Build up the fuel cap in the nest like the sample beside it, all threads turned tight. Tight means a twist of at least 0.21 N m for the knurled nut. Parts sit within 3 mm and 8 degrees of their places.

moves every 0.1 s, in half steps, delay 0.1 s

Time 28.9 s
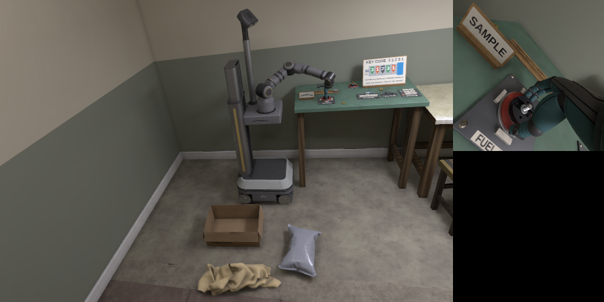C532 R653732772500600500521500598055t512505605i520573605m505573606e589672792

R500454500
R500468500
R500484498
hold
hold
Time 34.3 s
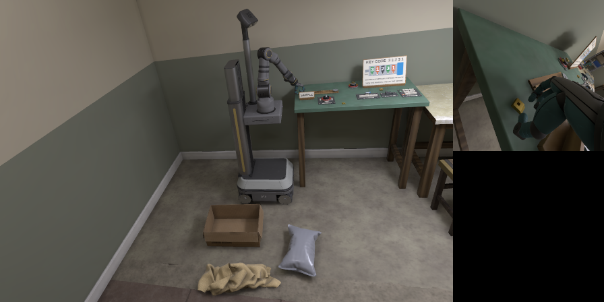C532 R613739820499600500597501524015t514520590i514559591m505537562e544635778

R502518500
hold
hold
Rt500503500i500498501
Rt500505500i500496501
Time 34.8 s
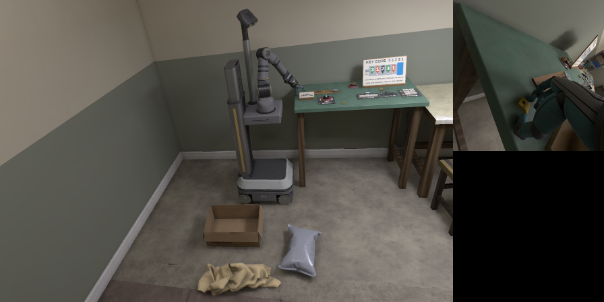C532 R613742820501600500597499524015t514520590i514559591m505537562e543637785

hold
Ri500495500
Ri500495500
Rt500501500
R500502498t500502500i500496500
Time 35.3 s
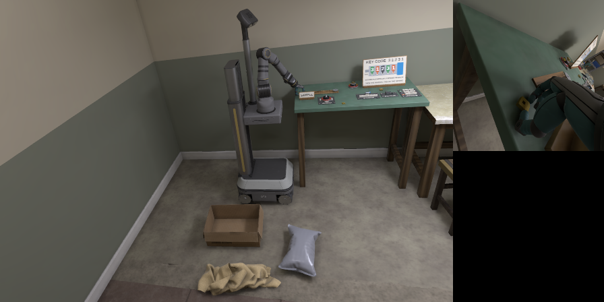C532 R613742820501600500597499524008t514525590i515554591m505536562e543637785

Ri500496501
Ri500498501
Ri500499500
Rt501503498i501497498m501500498
Rt501504498i501496498m501500497
Rt501505498i501495498
Rm500500497
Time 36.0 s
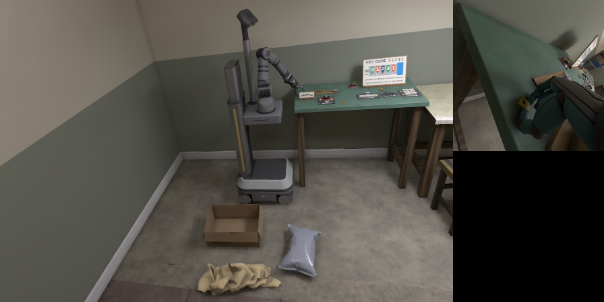C532 R613742820501600500597499524005t515526590i515551590m505536560e543637785

Rt500504499m500500497
hold
Rm500500497
hold
hold
R500492498m500500498
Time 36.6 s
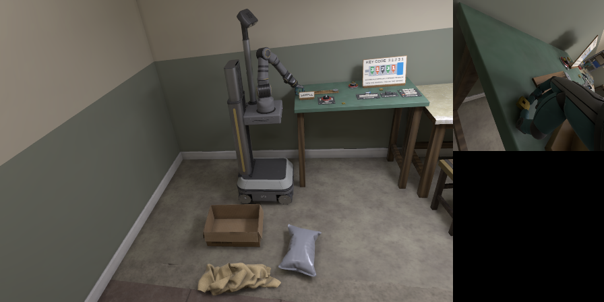C532 R613742820501600500597499524005t515526590i515551591m506537555e543637785

R500482498
R501460498
R501438498t500505498m500501499
R505416495500504500500
R508408490500512500500
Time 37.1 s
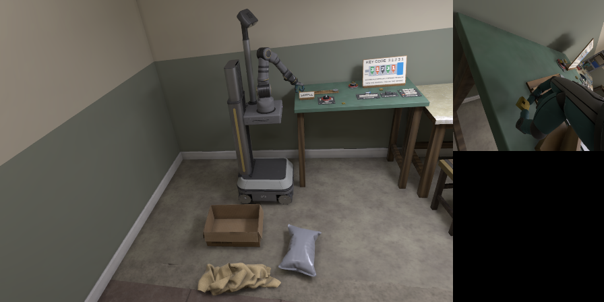C532 R613737820501600500597499524005t515526590i515551591m506537553e543635778

R522428472500534502500e500496442
R536456456500556502500e503500487
R548480444499574502500
R554492438498580500500
R556496436500582500500
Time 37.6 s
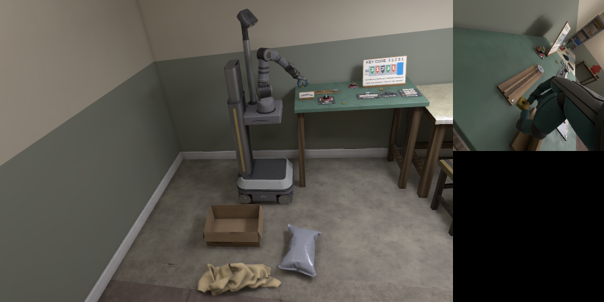C532 R619723813500600500600500490005t514526590i515551591m506538553e542634769

R556498436500582498500
R556500436500584498500
R554500437500582498500e530536591
R554500437500582500500e546542581
R554500437500582500500e559546569
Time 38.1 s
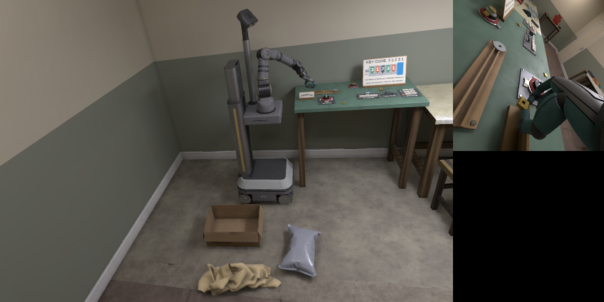C532 R631723800500600500576500435005t514526590i515551591m506538553e543639789

R556500436500582500500e570554563
R556500436500582500500e579558552
R556500436500582500500e587564540
R554500437500580500500e595568525
R552502439500578500500e597570508
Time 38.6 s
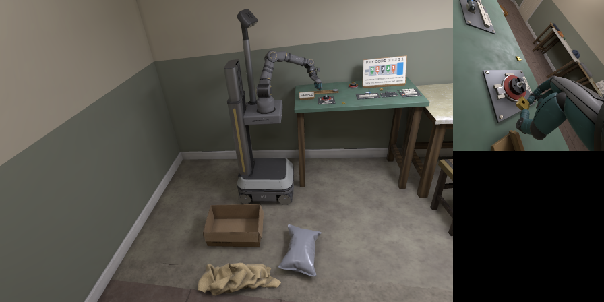C532 R643723786500600500525500403005t514526590i515551591m506538553e558650802

R549500440500572500500e595572498
R539500451500560500500e579566494
R528500464500542500500e558552493
R515500480500524500500
hold
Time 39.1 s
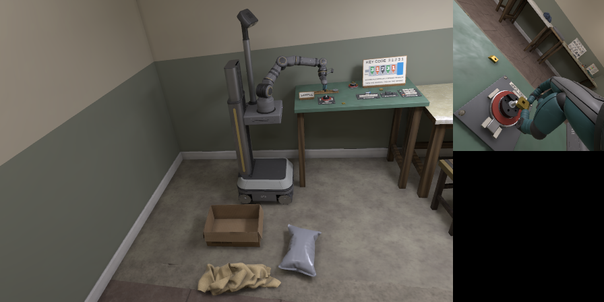C532 R652724776500600500480500402005t514526590i515551591m506538553e576664802

hold
hold
hold
R486508495507502496500
R473520490513502495500
R464530489517502494500
